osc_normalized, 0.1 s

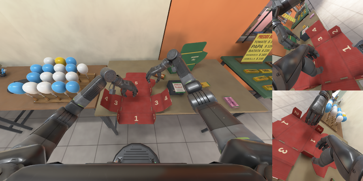R 566 -131 136, -6 0 -100, 0 100 0, 40, tips 15 19 124, 21 74 125, 4 74 125, -13 75 122, -28 77 109. L 451 44 113, 1 1 -100, -14 99 0, 40, tips 15 -20 124, 21 -74 125, 4 -75 125, -12 -75 122, -28 -77 110. Base. Head 0 50. Camera 78 0 633, 63 0 -78, 0 -100 0

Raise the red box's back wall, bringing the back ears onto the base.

[0.012, 0.006, -0.038, -0.009, 0.016, 0.007, 0.08, 0.000, 0.000, 0.000, 0.000, 0.000, 0.000, 0.000, 0.000, 0.000, 0.000, 0.000, 0.000, 0.000, 0.000, 0.000, -0.002, -0.076, -0.114, -0.008, 0.006, 0.007, 0.07, 0.000, 0.012, 0.000, 0.000, -0.010, 0.000, 0.000, -0.013, 0.001, 0.000, -0.010, 0.000, 0.000, -0.017, 0.000, 0.000, 0.000, 0.000, 0.000, 0.000]
